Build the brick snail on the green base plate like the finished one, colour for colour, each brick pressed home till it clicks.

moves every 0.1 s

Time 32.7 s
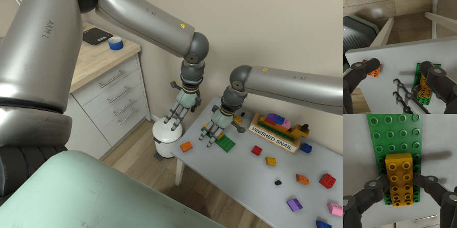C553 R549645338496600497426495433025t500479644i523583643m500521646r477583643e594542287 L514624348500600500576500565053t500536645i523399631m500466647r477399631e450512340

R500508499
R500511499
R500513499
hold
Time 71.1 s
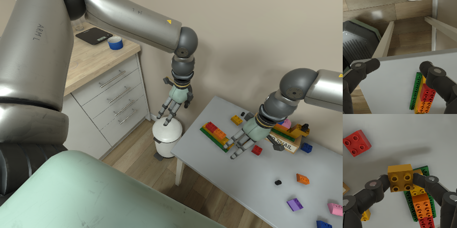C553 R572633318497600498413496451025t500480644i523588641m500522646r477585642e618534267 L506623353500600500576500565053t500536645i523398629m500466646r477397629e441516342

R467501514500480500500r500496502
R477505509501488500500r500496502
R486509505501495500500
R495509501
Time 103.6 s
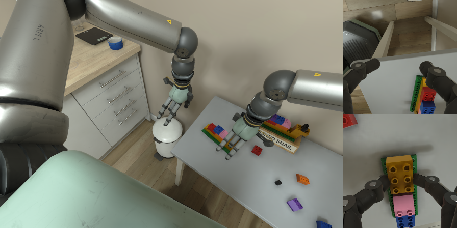C553 R564636320496600497424496436026t500479644i523581644m500522646r477585643e612531273 L507624353500600500576500565053t500536645i523398629m500466646r477397629e441516342

Rt500499500m500500501
Rm500500499
R499496499t500500499m500500499r500499500
R500492498t500499499i500501499m500500499r500501500
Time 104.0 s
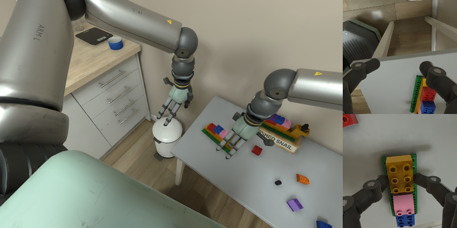C553 R564634320496600497424496435030t500477644i523581644m500525646r477584643e611531273 L507624353500600500576500565053t500536645i523398629m500466646r477397629e441516341

R502485495t500494500i500505497m500504500r500503498
R506480491500498500500t500489500i500513492m500509500r500511493
R517484478500492501500t500487501i500513492m500511500r500511492
R527493465499484501500i500513491m500507501r500513490
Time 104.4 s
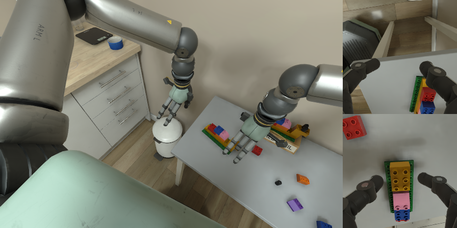C553 R568628316496600497427495432045t500469644i523591638m500532646r477593637e616526267 L507624353500600500576500565053t500536645i523398629m500466646r477397629e442516341

R531500460499477501500t500495501i500510492
R531504460499473501500i500507494m500501500r500508493e521497468
R530507461498472500500t500499500r500507494e519497469
R530507461498471500500i500503498r500504496e517499469
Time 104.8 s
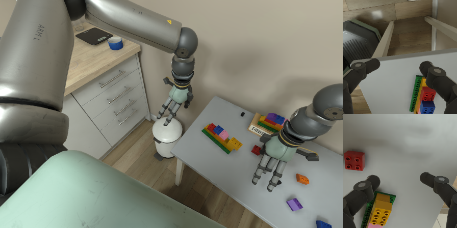C553 R583630297497600494464493407054t500464645i523601630m500535647r477600631e626525252 L507624353500600500576500565053t500536645i523398629m500466646r477397629e441516342

R530506461498471500500r500504496e516500467
R530506461498471500500r500502498
R531507460498471499500
R530507461498472499500
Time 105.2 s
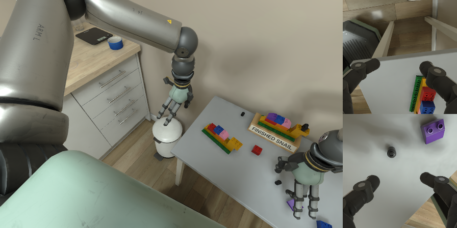C553 R597633280500600490507490401054t500463645i523603629m500535646r477603629e633526236 L507623353500600500576500565053t500536645i523398629m500466646r477397629e441516342

R529507462498475499500
R526508465499479500500e509508463
R519510474499487500500
R511511483499495499500
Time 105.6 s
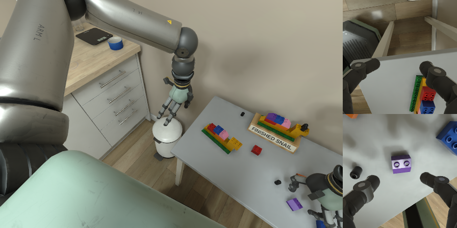C553 R607638267503599489532489406054t500463645i523603629m500535646r477603629e637530220 L507623354500600500576500565053t500536645i523398629m500466646r477397629e441516342

R505507493e503509494
Re501505500
R499499500
hold
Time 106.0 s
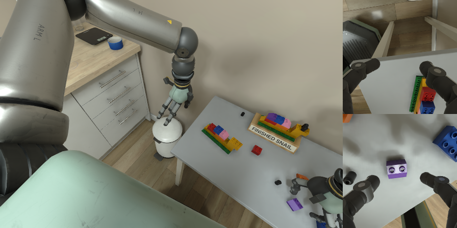C553 R608639265503599489532488406054t500463645i523603629m500535646r477603629e638532218 L507623354500600500576500565053t500536645i523398629m500466646r477397629e441516342

hold
hold
R498499500
hold
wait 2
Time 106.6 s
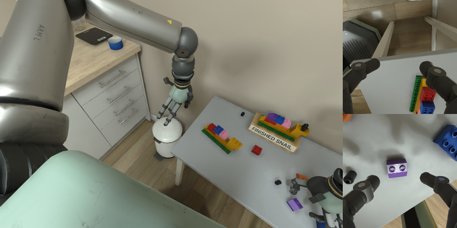C553 R608639266503599489532488406054t500463645i523603629m500535646r477603629e638532218 L507623354500600500576500565053t500536645i523398629m500466646r477397629e441516342

R499505500t500503500m500497500
R499511500501500500500t500505500m500495500e501509503
R499513500e502514501
R500513499t500505500m500495500
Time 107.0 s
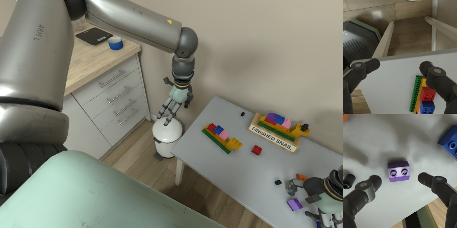C553 R608643266503599490532489406047t500467645i523603629m500531647r477603629e639535219 L507623354500600500576500565053t500536645i523398629m500466646r477397629e441516342

R500511499t500505500m500495500
R499507499500500499500t500505500m500495500
Rt500505500m500495500
Rt500505500m500495500
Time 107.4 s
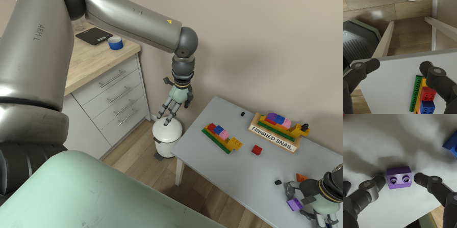C553 R608646266504599489532489406037t500472645i523603629m500526646r477603629e639537220 L507623354500600500576500565053t500536645i523398629m500466646r477397629e441516342

R499499500t500505500m500495500
Rt500505500m500495500
Rt500505500m500495500
R499497500t500506498i500499501m500490497r500499501
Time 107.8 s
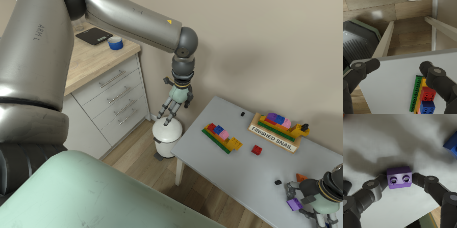C553 R608646266504599490532489406029t500476645i523603629m500522647r477603629e639537220 L507623354500600500576500565053t500536645i523398629m500466646r477397629e441516342

R498488500t500518493i500496503m500472488r500494505
R495478504t500529486i500494505m500458475
R486473516500503500500t500531484i500494505m500455472r500494505
R475473529500507500500t500532484i500494505m500455472r500494505e491479537
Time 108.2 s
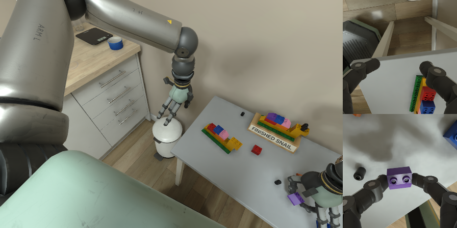C553 R603637271503599490529489405025t500478644i523597634m500520646r477597634e638534223 L506623354500600500576500565053t500536645i523398629m500466646r477397629e441516342

R467478539500514500500i500494505r500494505e485478551
R463486543500519500500i500493505r500493505e482485554
R461490545500522500500i500494504r500493504e479492554
R462490545500523500500e478496549
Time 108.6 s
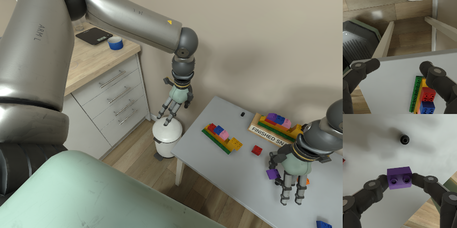C553 R588631290501599489500489401025t500478644i523589640m500520646r477588640e630526244 L507624353500600500576500565053t500536645i523398629m500466646r477397629e441516342

R462490545500523501500i500496502r500495503e475498546
R462490544501523501500i500496502r500493504
R462490544501523500500i500496502r500493504
R462490545500523500500i500495503r500496502
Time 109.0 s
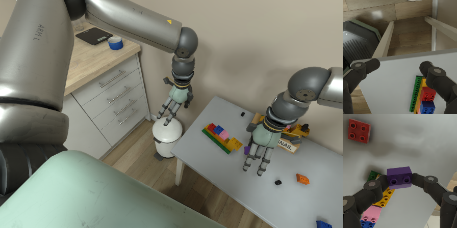C553 R571627310497599489466489407025t500478644i523585642m500520646r477581644e619526264 L507623353500600500576500565053t500536645i523398629m500466646r477397629e441516342

R463491545500522500500i500495502r500497501e466499537
R463491544501522500500e464497533
R462490544501523500500i500498501r500498501e461500532
R463493543501522500500i500497501r500498501e458499530
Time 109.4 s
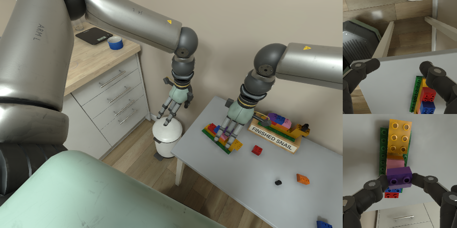C553 R554623330494599491436489424025t500478644i523580644m500520646r477579645e603525279 L507623353500600500576500565053t500536645i523398629m500466646r477397629e441516341

R467502539501517500500e458502527
R473512532501512500500e464512523
R485518519e478516515
R495519507501502501500
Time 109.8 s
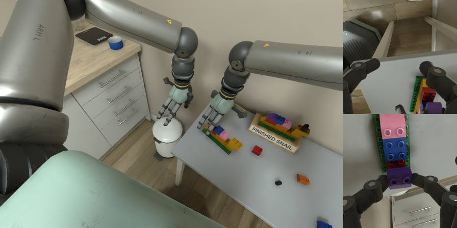C553 R545630342493599492426489434025t500478644i523577645m500520646r477578645e588529288 L507624353500600500576500565053t500536645i523398629m500466646r477397629e442516341

R500514500
R501507498
hold
R500500499
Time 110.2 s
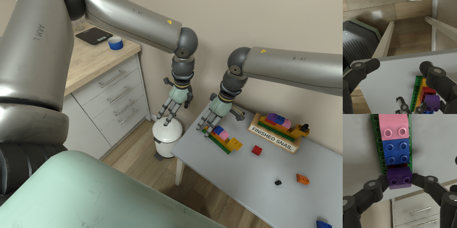C553 R544633342492599493425489434025t500478644i523577645m500520646r477578645e588532289 L507624353500600500576500565053t500536645i523398629m500466646r477397629e441516341

hold
hold
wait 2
R501499498
R502499497
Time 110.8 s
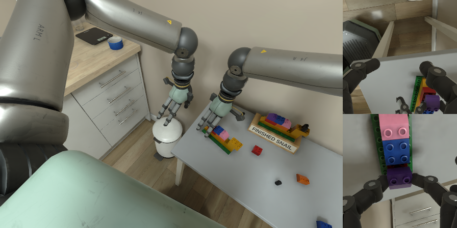C553 R544633342492599493425489434025t500478644i523577645m500520646r477578645e588532289 L507624353500600500576500565053t500536645i523398629m500466646r477397629e441516341

hold
hold
hold
R501502497500500499500
R503504495
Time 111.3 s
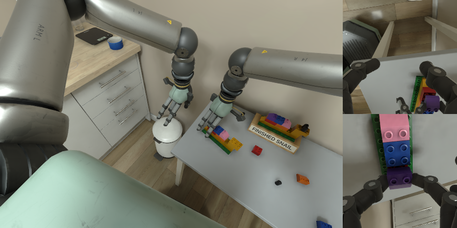C553 R545633342493599493425490434025t500478644i523577645m500520646r477578645e588532289 L507624353500600500576500565053t500536645i523398629m500466646r477397629e441516341

R503504495
R502503497
R501502498
hold
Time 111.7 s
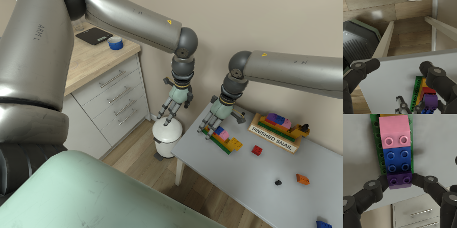C553 R546635341493599493425490434025t500478644i523577645m500520646r477578645e589533288 L507624353500600500576500565053t500536645i523398629m500466646r477397629e441516341

R500501499
R500502499
R501504498
R501506498
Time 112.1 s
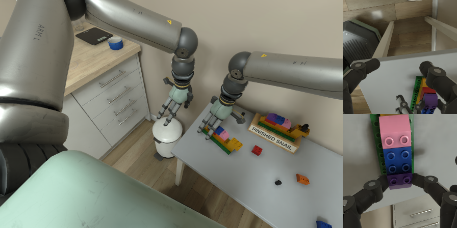C553 R546636341493599493425490434025t500478644i523577645m500520646r477578645e589533289 L507624353500600500576500565053t500536645i523398629m500466646r477397629e441516342

R500508499
R500510499499500499500
hold
R500507498
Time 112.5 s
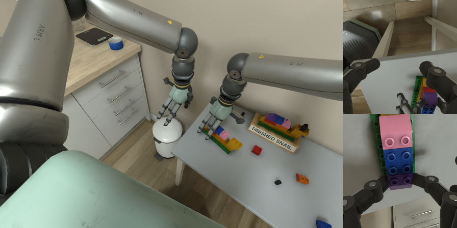C553 R546637341493599492425490434024t500479644i523577645m500521646r477578645e588534290 L507624354500600500576500565053t500536645i523398629m500466646r477397629e442516342

R500503498
R500498498
R500498498
hold
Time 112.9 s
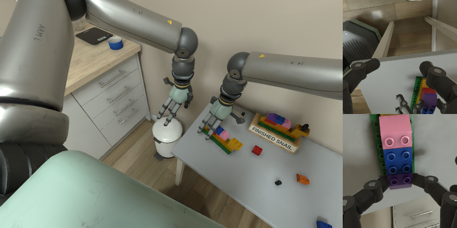C553 R546636341493599492425490434025t500479644i523577645m500521646r477578645e588534289 L507624353500600500576500565053t500536645i523398629m500466646r477397629e441516341

hold
R500498498t500516494m500474489
Rt500501500m500499500
R501498499t500499500m500500501
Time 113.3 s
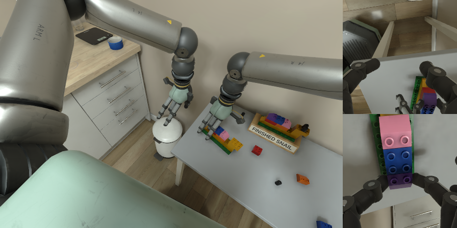C553 R546636340494599492425490434028t500477644i523577645m500522647r477578645e588533289 L507624353500600500576500565053t500536645i523398629m500466646r477397629e441516341

R501498499m500500499
R500496499t500500499m500499499
R500492499t500499499i500502499m500500499r500502499
R503486500t500497500m500503500
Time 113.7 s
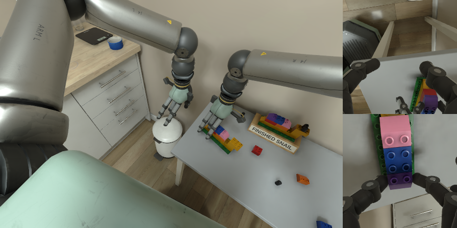C553 R546634341494599492425490434031t500475644i523578645m500524646r477578645e588533289 L507624353500600500576500565053t500536645i523398629m500466646r477397629e441516341

R508481503500501501500t500497500m500503500
R520484509502507501500i500506497m500503500r500506497
R532492516503513502500i500512493r500513492
R538500519504518502500t500498501i500514492r500514492
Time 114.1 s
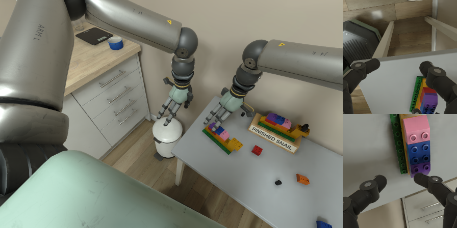C553 R554628345491599495419490442036t500473644i523584642m500526646r477584642e593530286 L507624353500600500576500565053t500536645i523398629m500466646r477397629e442516342

R539505519505522502500i500516490r500513491
R538507519506523501500i500510493r500511492
R538507519506523501500i500508494r500508493e512510494
R537507518506523501500i500505496r500506495
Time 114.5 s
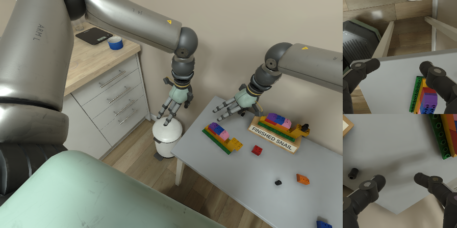C553 R573632356489599508403491476038t500471645i523600632m500527646r477600631e600534282 L507623353500600500576500565053t500536645i523398629m500466646r477397629e441516341

R536506518506523500500i500504497
R535508518506521499500
R532509517505517499500
R524510512503511499500
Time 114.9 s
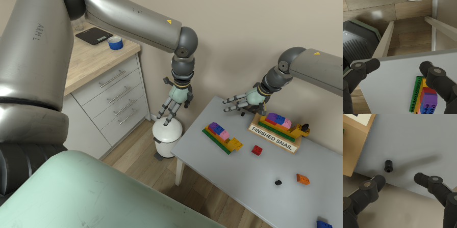C553 R586635364493598517400492502038t500471645i523603629m500527646r477602629e603540281 L506623353500600500576500565053t500536645i523398629m500466646r477397629e441516341

R514510507
R506506502501501500500
hold
hold
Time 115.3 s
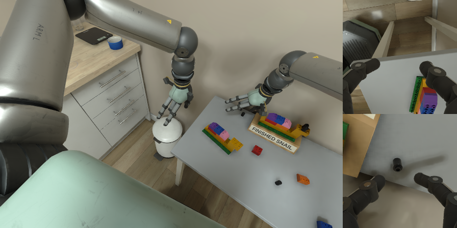C553 R590638366494598518400492506038t500471645i523603629m500527646r477602629e603542281 L507623353500600500576500565053t500536645i523398629m500466646r477397629e441516341

hold
hold
hold
R499499499
hold
R499499499
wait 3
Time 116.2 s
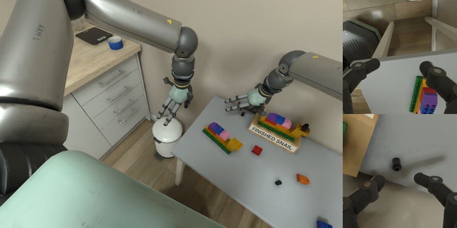C553 R590638366494598518400493506038t500471645i523603629m500527646r477602629e603542282 L507623353500600500576500565053t500536645i523398629m500466646r477397629e441516341

R500505499t500504500m500497500
R501511499499500499500t500505500m500496500
R501514499t500505500m500496500
R500514500t500505500m500496500
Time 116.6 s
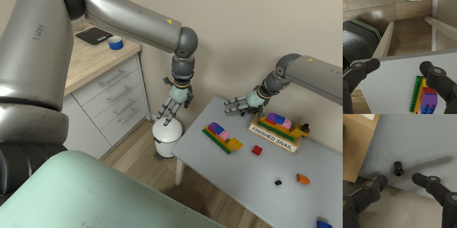C553 R590641366495598518400493506032t500475645i523603629m500524646r477602629e601545283 L507623353500600500576500565053t500536645i523398629m500466646r477397629e441516341

R500511499t500505500m500496500
R501507498t500505500m500496500
R500503498t500505500m500496500
Rt500505500m500496500
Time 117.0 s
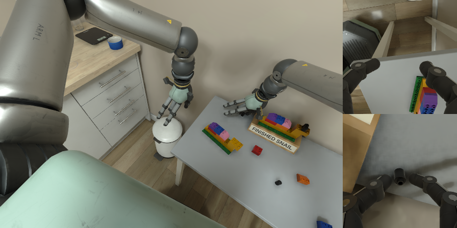C553 R590646366495598517400493506022t500480645i523603629m500520646r477602629e600547283 L507623353500600500576500565053t500536645i523398629m500466646r477397629e441516341

Rt500505500m500496500
Rt500505500m500496500
Rt500505500m500496500
R500497498t500501500m500499500
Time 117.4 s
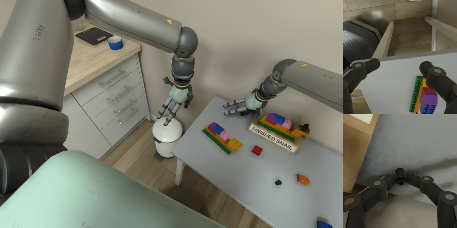C553 R590646366495598518400493506013t500485645i523603629m500516647r477602629e600547283 L507623353500600500576500565053t500536645i523398629m500466646r477397629e441516341

R499487497t500512495i500498501m500481492r500497503
R497476493500502500500t500523487i500495504m500465479r500495504
R489469479500509500500t500530481i500494505m500457469r500494505
R481469464500516500500i500494505m500458470r500494505e526479478
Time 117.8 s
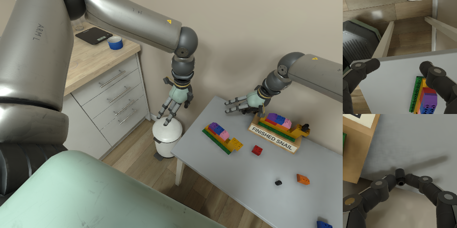C553 R588637362496598518401494512009t500487644i523598633m500514646r477598633e606542279 L507623353500600500576500565053t500536645i523398629m500466646r477397629e441516341

R476474453500523501500t500529482i500494505m500457470r500494505
R472479447500528501500i500493505r500493505
R471483447499530500500t500528483i500493504r500493504e514493485
R471484448499530500500i500493504r500493504e505483492
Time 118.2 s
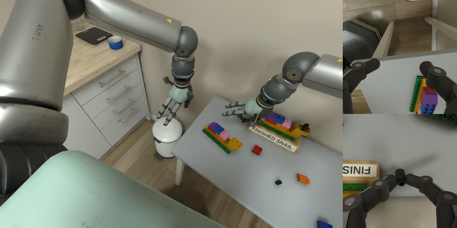C553 R577627341503598519413493550009t500488644i523590639m500514646r477590639e616536270 L506623353500600500576500565053t500536645i523398629m500466646r477397629e441516342

R471486450500528500500i500493504r500493504e497471497
R475491455499523500500i500493504r500493504e492467500
R482499467499514501500i500493504r500493504e492482502
R489506479e496496502
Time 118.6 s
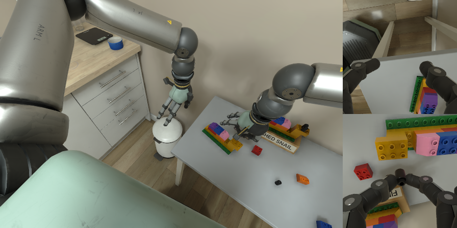C553 R567624322509598517435493575009t500488644i523582643m500514646r477582643e615525269 L507624353500600500576500565053t500536645i523398629m500466646r477397629e442516342

R496508490i500496502r500496502e499504502
R499506497
hold
hold
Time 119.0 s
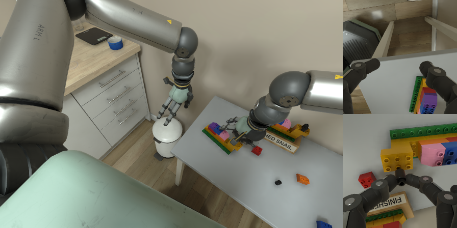C553 R566627319509598517435493576009t500488644i523579645m500514646r477579645e614526269 L507623353500600500576500565053t500536645i523398629m500466646r477397629e441516341

hold
R500501499
R500503498501501501500
R500504497
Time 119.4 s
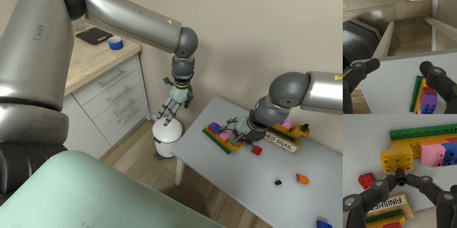C553 R566628319508598517436492576009t500488644i523579645m500514646r477579645e615527268 L507623353500600500576500565053t500536645i523398629m500466646r477397629e441516341

R501504497501500501500
R500503498
R500502499
R499501500
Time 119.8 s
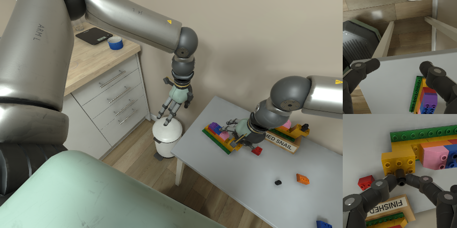C553 R566629319507598518436491576009t500488644i523579645m500514646r477579645e616528268 L507623353500600500576500565053t500536645i523398629m500466646r477397629e441516342

R499501499
R500501499
R500501499
R500502499
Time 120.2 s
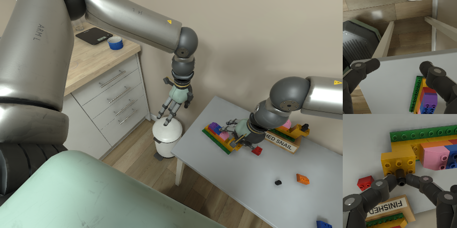C553 R566630319507598518436491576009t500488644i523579645m500514646r477579645e616528268 L507623353500600500576500565053t500536645i523398629m500466646r477397629e441516342

hold
R500502499
R500502499
R500503499
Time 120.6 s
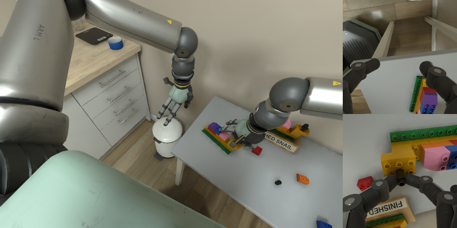C553 R566630319507598518436491576009t500488644i523579645m500514646r477579645e616529268 L507623353500600500576500565053t500536645i523398629m500466646r477397629e441516342

hold
R500502499
R500503499
R500504499
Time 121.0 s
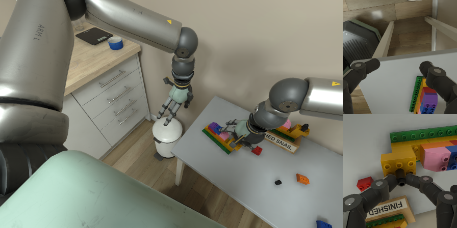C553 R566631319507598518436491576009t500488643i523579645m500514646r477579645e616529268 L507623353500600500576500565053t500536645i523398629m500466646r477397629e441516342

R500499499
hold
hold
hold
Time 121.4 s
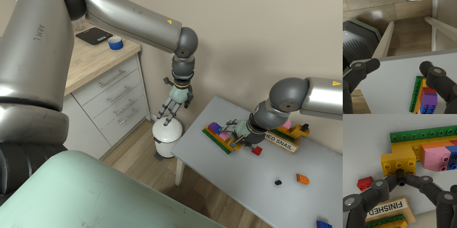C553 R566630319507598518436491576009t500488643i523579645m500514646r477578645e616529268 L507624353500600500576500565053t500536645i523398629m500466646r477397629e441516341

hold
Rt500528484i500499500m500456469r500499500
Rt500526485m500458471
Rt500513494m500477489
Rt500500499i500501500m500499500r500501500
Rt500499500m500501500
hold
R500498499
R500495499t500499500m500500499
